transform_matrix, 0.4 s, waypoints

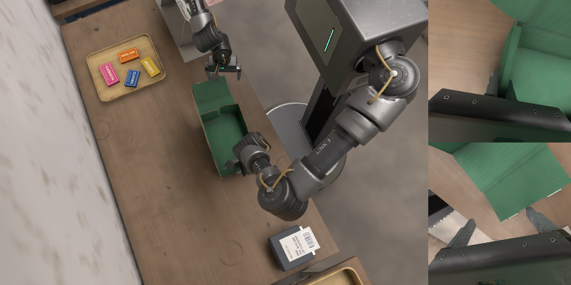R 338 -201 55, -3 0 -100, 91 -41 -3, 110. L 424 178 24, 32 -1 -95, -4 -100 -1, 9. Base. Camera 557 524 1325, -6 -35 -94, -94 34 -6
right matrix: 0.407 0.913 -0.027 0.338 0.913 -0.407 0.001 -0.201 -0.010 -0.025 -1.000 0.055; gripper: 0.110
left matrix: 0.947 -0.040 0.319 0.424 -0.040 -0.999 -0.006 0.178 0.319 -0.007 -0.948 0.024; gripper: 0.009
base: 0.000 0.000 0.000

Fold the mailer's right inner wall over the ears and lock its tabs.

right matrix: 0.385 0.922 -0.033 0.342 0.923 -0.384 0.018 -0.174 0.004 -0.038 -0.999 0.075
left matrix: 0.947 -0.038 0.320 0.424 -0.038 -0.999 -0.006 0.179 0.320 -0.006 -0.948 0.011; gripper: 0.000
